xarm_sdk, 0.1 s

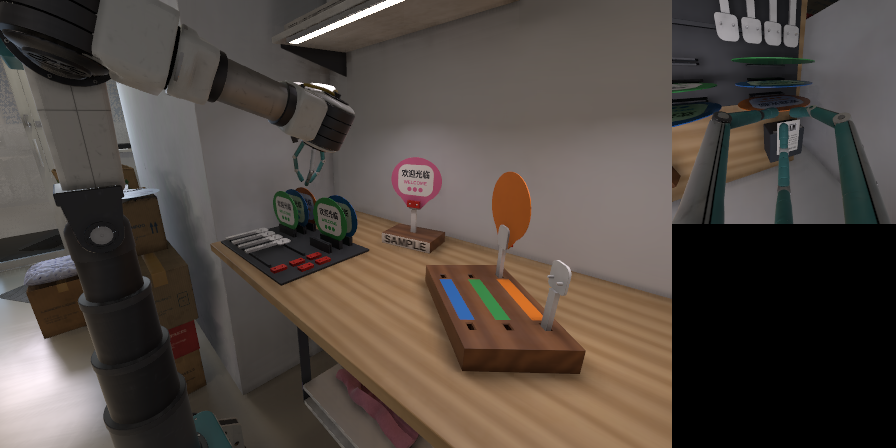R 622 191 1017, 3 42 -91, 50 78 38, 20, tips 0 -16 200, 14 9 199, -14 8 200. Base. Camera -16 -716 1209, 61 73 -31, 75 -66 -4
arm.set_servo_cartesian([621.9, 191.3, 1016.5, 157.4, -11.1, 151.8])
arm.set_gripper_position(96)
arm.move_thumb(0.0, -16.3, 199.6)
arm.move_index(13.7, 8.5, 199.2)
arm.move_middle(-14.3, 7.9, 199.8)
base.move(0.0, 0.0, 0.0)

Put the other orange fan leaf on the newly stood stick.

arm.set_servo_cartesian([621.2, 190.2, 1010.4, 156.9, -10.9, 151.9])
arm.move_thumb(0.0, -16.0, 199.6)
arm.move_index(14.4, 8.4, 199.3)
arm.move_middle(-14.9, 8.4, 199.3)
base.move(0.0, -0.1, 0.0)
